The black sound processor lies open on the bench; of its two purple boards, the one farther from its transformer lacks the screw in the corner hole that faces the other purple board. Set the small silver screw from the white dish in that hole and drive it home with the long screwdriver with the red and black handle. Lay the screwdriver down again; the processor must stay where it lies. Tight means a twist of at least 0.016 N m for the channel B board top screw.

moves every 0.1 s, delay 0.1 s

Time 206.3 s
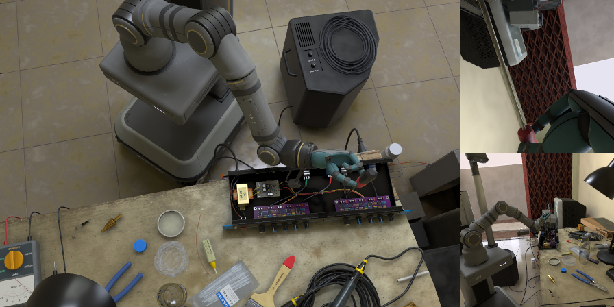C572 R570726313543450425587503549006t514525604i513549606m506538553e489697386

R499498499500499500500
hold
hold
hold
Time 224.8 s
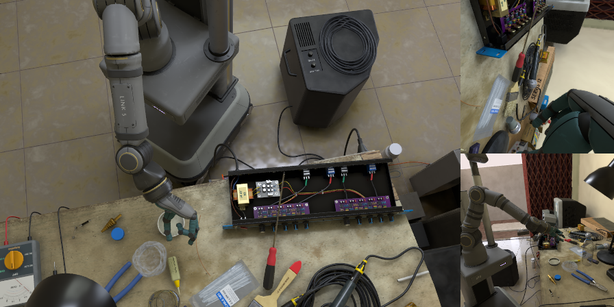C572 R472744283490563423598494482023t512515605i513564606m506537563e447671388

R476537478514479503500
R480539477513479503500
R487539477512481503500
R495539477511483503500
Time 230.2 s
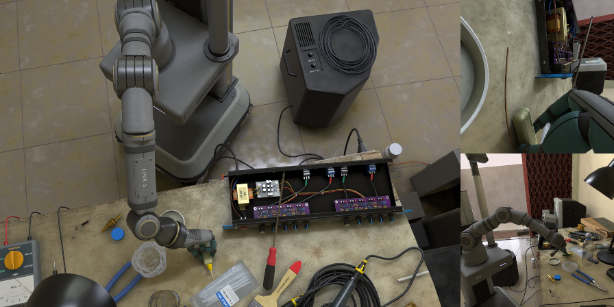C572 R485777277519582446595500533009t513523604i513553606m506537555e451699360

Rt500504499i500496499
Rt500499500i500499500
Ri500501500
Rt500498500i500502500
Rt500498500i500503500
Rt500497500i500503500
Rt500492500i500509500m500500502
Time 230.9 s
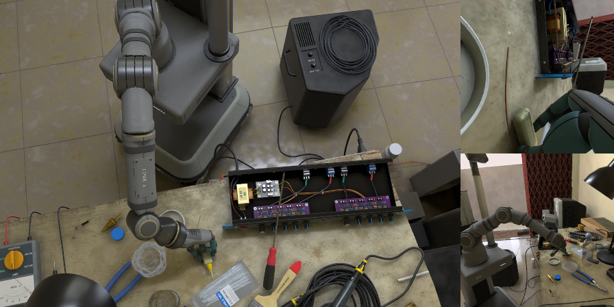C572 R485777277519582446595500533013t513521604i513556606m506537555e451699360

Rt500495500m500501503
Ri500505499m500500505
Rm500500505
hold
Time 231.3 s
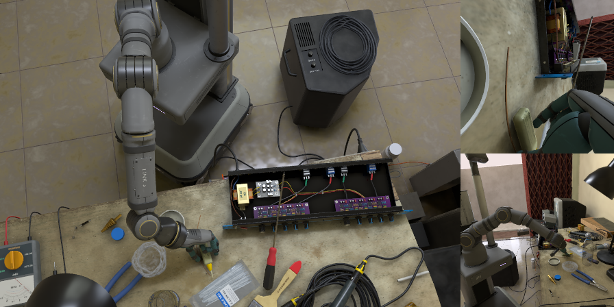C572 R485777277519582446595500533023t512516604i513564606m506538558e451699360

Rm500499503
hold
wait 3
R499496500
R499491500
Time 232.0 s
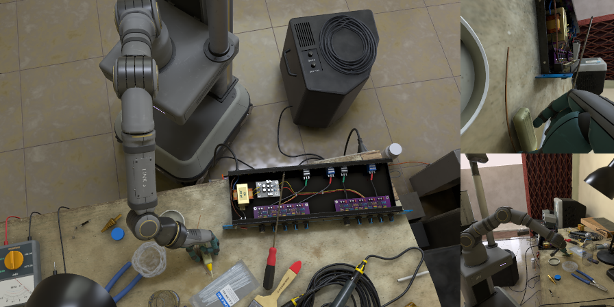C572 R485777277519582446595500533022t512515604i513563605m506536562e451699360

R498483500
R496476500
R491472500
R484472499
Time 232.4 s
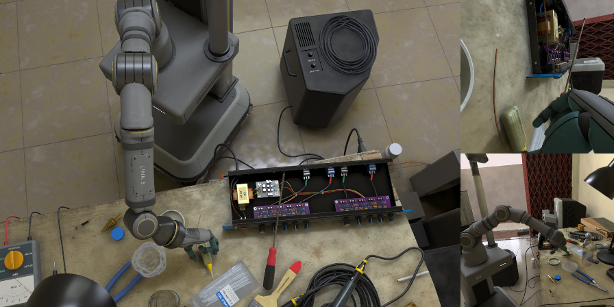C572 R485772277518582446595500533022t512515604i513564605m506536562e451697361

R480476498
R481482498
R486488499
R492493500
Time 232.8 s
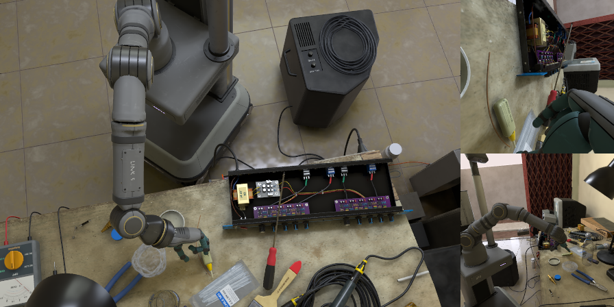C572 R479765276518582446595500533022t512515604i513564605m506536562e449694363

hold
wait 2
R500499500
R499499500t500503500i500498500
R493500500501503500500t500505500i500496500
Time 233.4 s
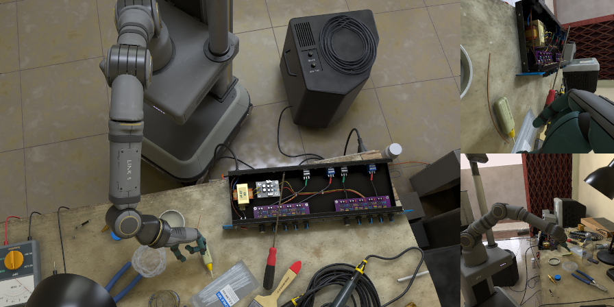C572 R478764276518582446595500533022t512515604i513564605m506536562e449694363

R486500499503507500500
R476500498504513500500t500504500i500496500
R468501497506518500500t500504500i500496500
R463501497507521500500i500496500
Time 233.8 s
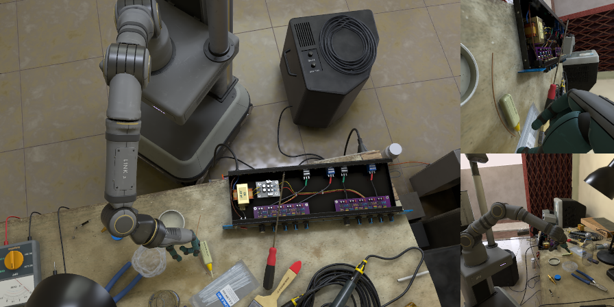C572 R473764276514584447597499524015t513520604i513559605m506536562e448693363

R461502497507522500500t500504499i500496499
R461501497507522500500t502517495i503483495m500500498
R461502497507522501500t500503499i500497499m499500500
R462503497506520501500t501514496i502487496m500500498
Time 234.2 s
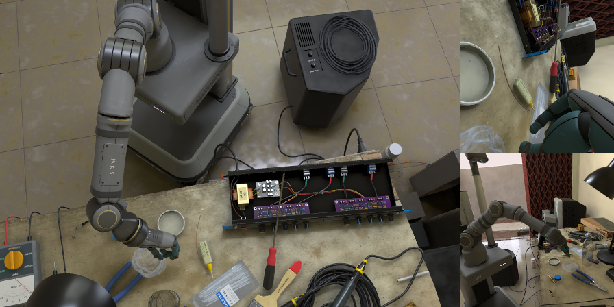C572 R460765274501588452600498500000t513530602i514549603m506536561e446691365

R466506498506518501500t499492503i498508503m500500501
R476509498504513500500t499492502
R487512499
R495510500
